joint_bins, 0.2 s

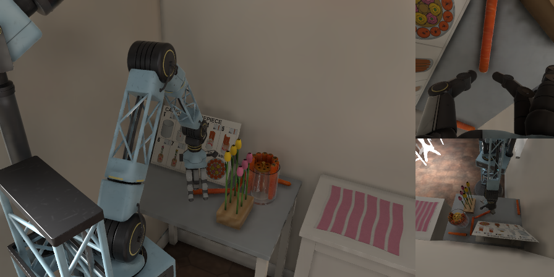R joints -26 33 -5 115 5 32 146, 606 225 811, 0 1 -100, -62 -78 -1, 33, tips 0 -30 175, 30 124 157, 0 27 178, -30 122 159. Torso joints 414. Base. Camera -316 -678 1806, 64 57 -51, 68 -74 2

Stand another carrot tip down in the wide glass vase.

126 128 126 127 131 129 135 56 128 128 128 128 128 128 128 128 128 128 128 128 128 128 128 128
